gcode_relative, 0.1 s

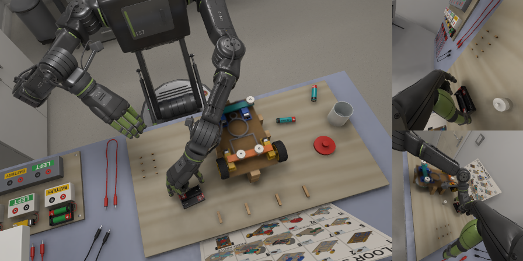R 490 -141 1060, 0 0 -100, 71 70 0, 96, tips 15 -12 123, 21 106 124, 4 106 125, -13 107 122, -28 104 102. L 680 -33 883, 35 5 -94, -13 99 1, 61, tips 15 5 124, 15 -98 125, 6 -44 74, -10 -40 66, -22 -39 60. Base. Camera 930 26 1712, -46 2 -89, 26 96 -11

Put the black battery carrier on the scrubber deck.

T1 G91 G1 X0.0 Y0.8 Z-0.1
T2 G91 G1 X-0.2 Y0.6 Z-0.2
